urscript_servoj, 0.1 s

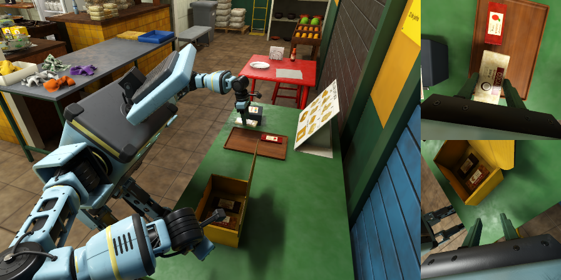R joints 144 66 -103 108 122 -76 -22, 478 -264 160, -2 46 -89, 88 -41 -23, 40. L joints 143 94 -102 107 89 -85 11, 439 541 107, 23 -2 -97, -5 -100 1, 55. Torso joints 316. Base. Camera 643 -661 810, -26 78 -57, 94 33 1
servoj([2.5164, 1.1445, -1.7982, 1.8888, 2.1235, -1.3290, -0.3909]) # right
rq_move(162) # right
servoj([2.5001, 1.6371, -1.7807, 1.8671, 1.5528, -1.4798, 0.1874]) # left
rq_move(128) # left
set_torso([0.316])
set_base([0.000, 0.000, 0.0000])

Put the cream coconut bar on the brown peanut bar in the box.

servoj([2.5069, 1.5796, -1.7163, 1.9688, 1.5694, -1.5555, 0.3841]) # left
rq_move(142) # left
